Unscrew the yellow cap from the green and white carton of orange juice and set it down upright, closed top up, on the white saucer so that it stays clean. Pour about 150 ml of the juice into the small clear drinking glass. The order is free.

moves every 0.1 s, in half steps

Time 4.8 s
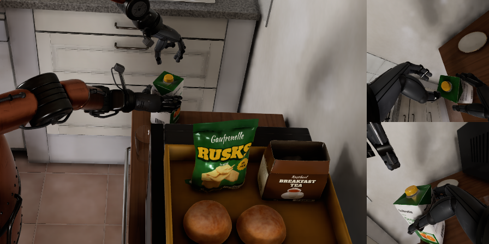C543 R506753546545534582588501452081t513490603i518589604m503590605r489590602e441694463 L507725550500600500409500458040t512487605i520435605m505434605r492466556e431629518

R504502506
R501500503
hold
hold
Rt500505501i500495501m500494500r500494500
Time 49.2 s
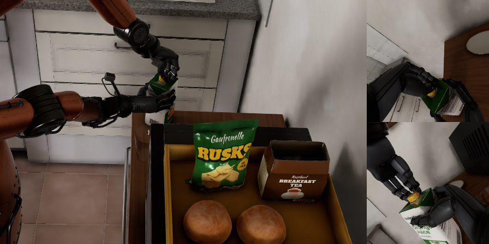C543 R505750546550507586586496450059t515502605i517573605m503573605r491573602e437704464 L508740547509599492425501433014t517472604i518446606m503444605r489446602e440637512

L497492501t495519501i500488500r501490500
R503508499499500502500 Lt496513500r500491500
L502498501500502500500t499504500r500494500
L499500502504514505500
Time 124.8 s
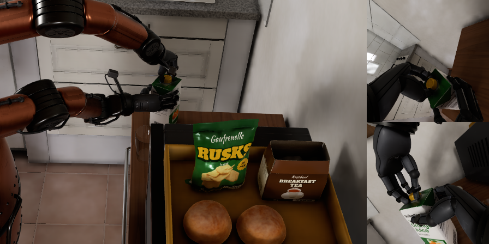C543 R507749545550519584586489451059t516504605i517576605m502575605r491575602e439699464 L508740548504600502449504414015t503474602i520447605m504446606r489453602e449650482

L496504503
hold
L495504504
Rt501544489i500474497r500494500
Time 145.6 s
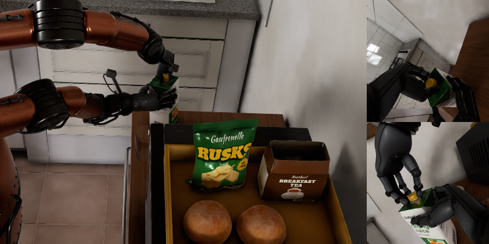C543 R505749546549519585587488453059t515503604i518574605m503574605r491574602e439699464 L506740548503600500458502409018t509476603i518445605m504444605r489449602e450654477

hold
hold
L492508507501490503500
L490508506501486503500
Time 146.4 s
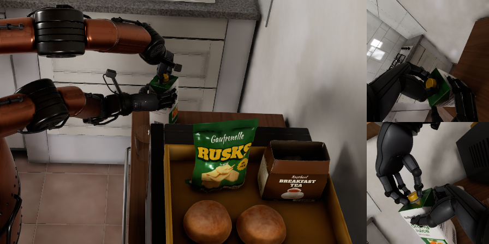C543 R505749545549519585587487453059t516503604i518574605m503574605r491574602e439699464 L506740548503600501465502406018t509476603i518445605m504444605r489449602e450658474

L492508507499490502500
L492508507501486503500
L491508504501486503500
Rt506549486i498475496 L491508504499486502500
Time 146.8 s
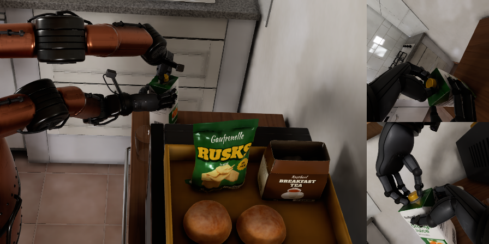C543 R505749545549519585587488453059t516503604i518574605m503574605r491574602e439699464 L506740548503600501470502405018t510476603i518445605m504444605r489449602e451661472

hold
hold
L495508506501496503500t499466481m501508496
Lt487469483i502526489m500507498r500504500
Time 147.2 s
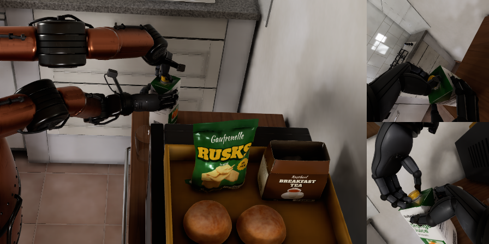C543 R506750545550519584586488451058t518503605i517574605m503574605r491574602e438699464 L505740549502600502473502404002t535465598i514446604m504456601r489450602e451663471

Rt503547486m500486497 L496504500t485472485i502526489
Lt490476489i502521493m500504499r500503500
L499502502496500500500t496492497i500508498m500500499r500498500
L502500501493500501500t500501499i499499499m500498499r500495500
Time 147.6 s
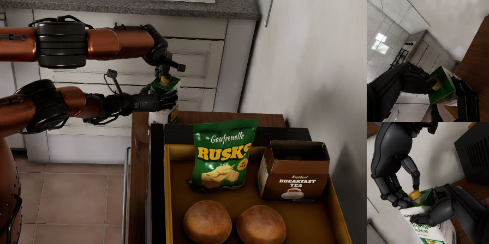C543 R506750545551519584586488451058t518504604i516575605m502574605r490574602e438700464 L505740549502600501473501404000t536462598i515447605m503457601r489452602e451663471

Rt502545488i500475497 L504498502491500500500t500507501i499495500m500495500r500493500
Rt501543489i500476497m500487498 L506496501491500500500t499508501i499493500m500493500r500493500
Rt499542490 L505494498491500500500t489521505i500487501m501483503r500486500
Rt499541491i500477498 L505494498494500499500t480524506i502492501m500483504r500488500
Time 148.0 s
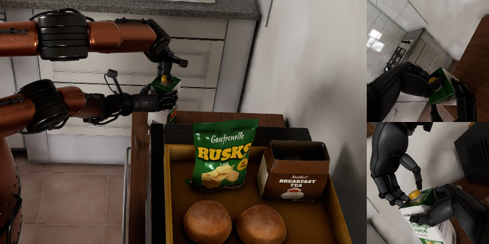C543 R506750545551519584586489450058t519504604i516575605m502574605r490573602e438700464 L506739548501600495474496404023t532477601i514436605m503445603r489440602e451661474

Rt498540491m500488498 L505496498496500500500t479523504m500485503r500491500
L504498500496500500500t488508502i502500500m500493501
Rm501488498 Lt493499501
Rt498546488i500474497m501486498r501494500 Li501500500
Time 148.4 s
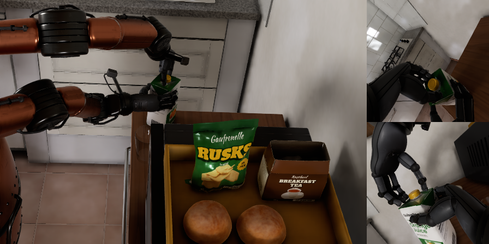C543 R506750545551519584586489451058t519504604i516575605m502574605r490573602e438699464 L507739548501600493474494404042t514489604i517435605m503435605r489434602e451660476

Rt498548486i500473496 Lm500500501
Rt497548486
L503500499500506500500
L500500500499536497500
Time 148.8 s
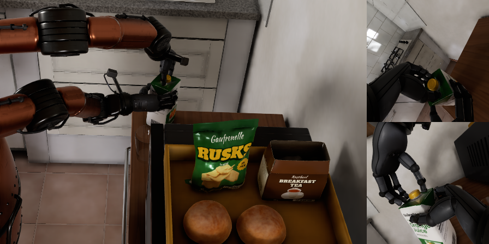C543 R506750545551519584586489451058t519504604i516575605m502574605r490573602e438699464 L507739548501600493469494405040t513487605i517434605m503434606r489434602e451659476

L497502501500566496500
Rt496547487 L498500499501576494500
L501498498501574494500
L503496499501572494500
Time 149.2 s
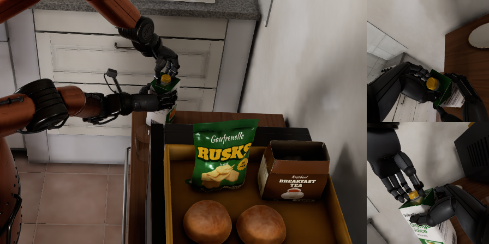C543 R506750545550519584586489451058t519504604i516575605m502574605r490573602e438699464 L507740548501600492424496435040t513487605i517434605m503435606r489434602e443639503

Rt495547487i501474497 L503494499501570494500
L502494501501570494500
L502496501501570494500
L501500503501574494500
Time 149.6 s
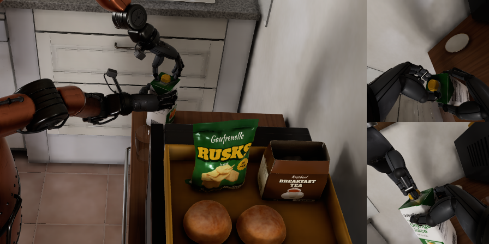C543 R506750545550519584586489451058t518504604i517575605m502574605r490573602e439699464 L507739548501600494402500482040t513487605i517434605m503435606r489434602e430638535

Rt494547487 L499502502499588493500e451560610
L499502502499602493500
L499502502500608491500
L496506503499598493500
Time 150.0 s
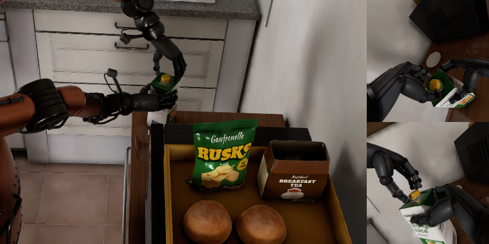C543 R506750545551519584586490451058t517504605i517575605m502574605r490574602e438699464 L507739548502600494416505553040t513487605i517434605m503435606r489434602e422652553

L496506503497560496500
L497504501498520499500
hold
L499500497500500500500
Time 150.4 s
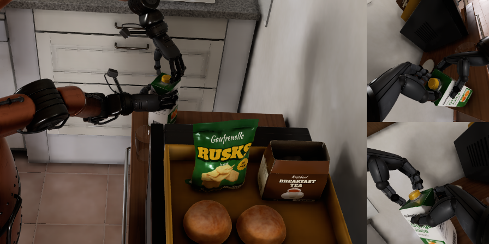C543 R506750545551519584586489450058t516504605i517575605m502574605r490574602e439699464 L506739548502600493426506567040t513487605i517434605m503435606r489434602e424659556

L501502498t499493500i500507500m500508500r500507500
L504508497502500505500t499488500i500512500m500513500r500512500
L504512497503500508500t500488500i500512500m500513500r500512500
Rt495545488r501494500 L501508498t500489500i500506500m500506500r500506500
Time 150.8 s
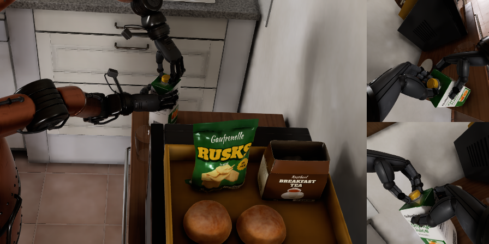C543 R506749545551519584586489450058t516504605i517575605m502575605r491574602e439699464 L507740548499600494426503567021t512479605i517444606m503445606r489445602e426660555

Lt500498499i500502499m500501499r500506500
L498506504502500501500t501493497i500504498m500502498
Rt497547487m501484497 Lt501488496i500508498m500504498
Lt501485496i500509498
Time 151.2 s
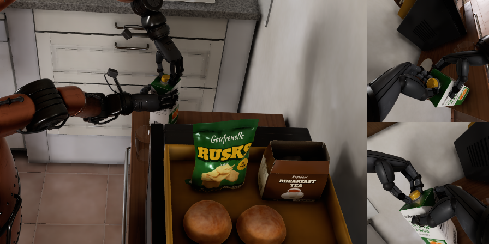C543 R506749545551519584586489450058t515504605i517575605m503575605r491575602e439699464 L507741548498600494426502567020t513478604i518444605m503445605r489450602e426659554

Rt498548486i500473496 L500504500499490502500m500505499
L500502500500454504500
Rt498546487 L500502500502418505500
L501502498502402505500t502486496
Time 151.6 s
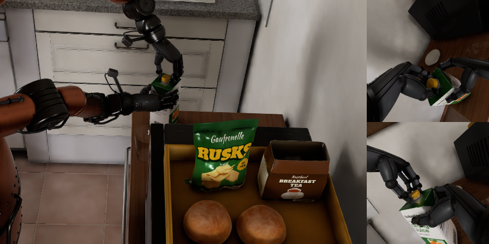C543 R506749545551519584586489450059t515504604i518575605m503575605r491575602e439699464 L507740548498600494405500532020t512478604i518445605m503445605r489450602e424652552

Rt498545488i499474497m500485497 L501502498501402507500
L500502500501412507500
L500502500502420505500
L500504500502424505500
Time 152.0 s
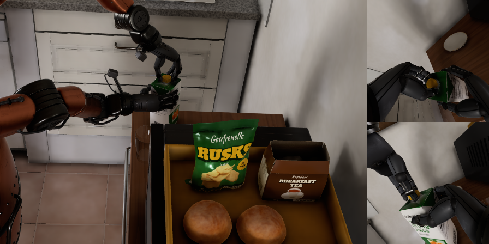C543 R506749545551519584586489450059t515504604i517575605m503575605r491575602e439699464 L507740547498600494405496469020t511477604i518445605m503445606r489450602e431639533

L499504502501426507500
L499504502501426507500
L500504500503420508500e566546318
Rt500547486i500473496m501484497 L501504503503414508500
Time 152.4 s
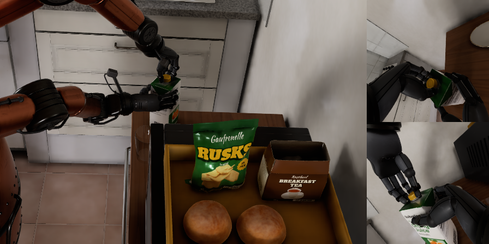C543 R506749545551519584586489450059t515504604i517575605m503575605r491575602e439699464 L507739548498600493437493423020t512477604i518444605m503445606r489450602e445641500

L501502503503408508500
L503502504504402506500
L502502501505400507500
Rt500546488 L501502503503398508500t504486496m501505498
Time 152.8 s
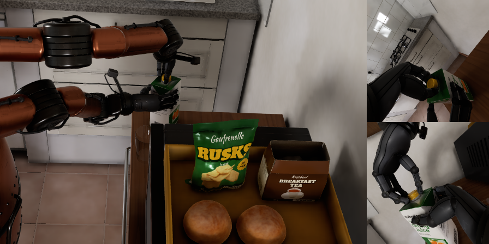C543 R506749545551519584586489450059t515504604i518575605m504575605r491575602e439699464 L508739548498600494504494400020t512477604i518445605m503445606r489450602e453666476

Rt501545488i499474497 L499500502503420508500
L498496504503462504500
Rt501544489i498475497m499485498r500494500 L499488502500490500500
L499480502
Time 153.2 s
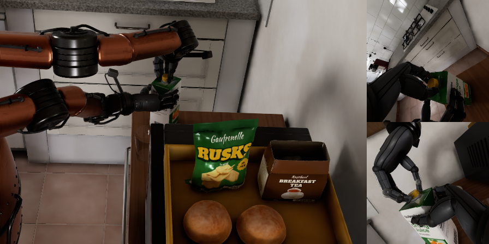C543 R506749545551519584586489450059t516504605i517575605m503575605r491575602e439699464 L508738548498600494531495405020t514477604i518444606m504445606r489450602e456674480

L501470503
L500460504
Rt498545488i500474497r500494500 L498470499t499489497i499507498m500505499r500499500
Lt499495499i500503499m500502500
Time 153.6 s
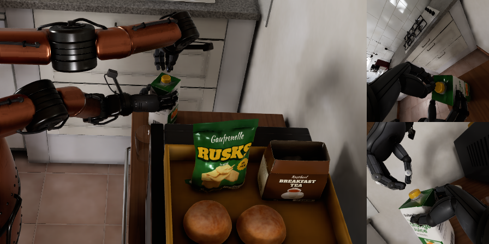C543 R506750545551519584586489450058t518504605i516575605m502574605r490574602e438700464 L508732548498600494530495405000t515464601i517453603m504451604r489450602e455671480

Rt497544489i501475497m501486498 Lt497507504i500498502m500500502
Lt499507503i500497502m500499501
Lt499507503i500497502
R500500500500500500500 Li500499500
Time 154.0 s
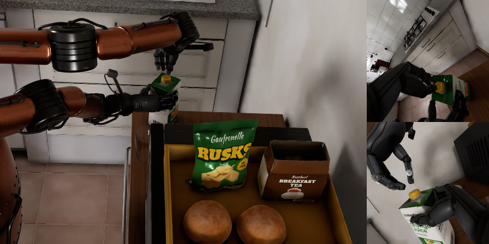C543 R506750545551519584586490450058t518504605i517575605m502574605r490574602e438700464 L508732548498600494530495405008t513471604i517450606m504450605r489449602e455671480

hold
hold
hold
Rt496544489 L500498500
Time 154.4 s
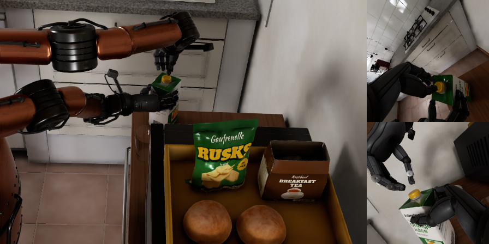C543 R506750545551519584586490450058t517504605i517575605m502575605r490574602e438699464 L508732548498600494530495405009t513472605i517450605m504450605r489449602e455671480

Rt497546487i500473496m501485497 Lt500502500i500498500m500498500r500498500
Rt497548486 L498502499504506497500t500514500i500486500m500486500r500488500
L496504494507518495500t500515500i500485500m500485500
R497502501t497546487 L498504490507548495500r500490500
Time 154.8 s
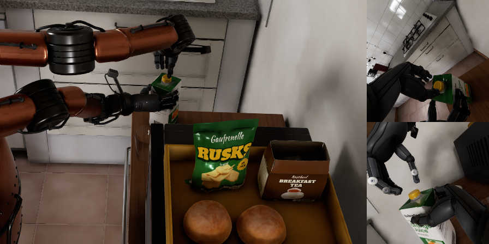C543 R506750545551519584586489450058t516504605i517575605m502575605r490574602e439699464 L508733548500600498520498402033t513484605i517437605m504437605r489439603e454670477

Rt497545488i500474497m501485498 L498504495504580497500r500494500
L498504499501598498500
Rt498544489i500475497m501486498 L499504502499602497500
Rt498543489 L500502500499598497500
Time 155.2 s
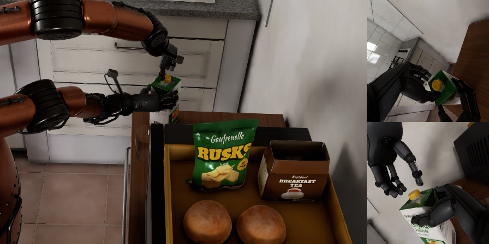C543 R506750545551519584586489450059t515504605i517575605m503575605r490575602e439699464 L507734547499600497451497413039t513487605i517434605m504435605r489435603e448650479

L500500500501590498500
Ri500476497 L500498500502584496500
L502496501500576496500
L504494502500572496500
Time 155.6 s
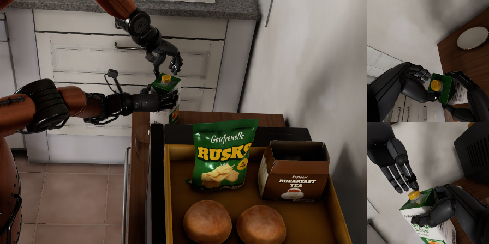C543 R506750545551519584586489450059t515504605i517575605m503575605r490575602e439699464 L507735547499600498410499456040t513487605i517434605m504435605r489435603e437633513

L501498503499570497500
L500498504501570498500
L499498506501572498500e451544614
L499502506498576499500
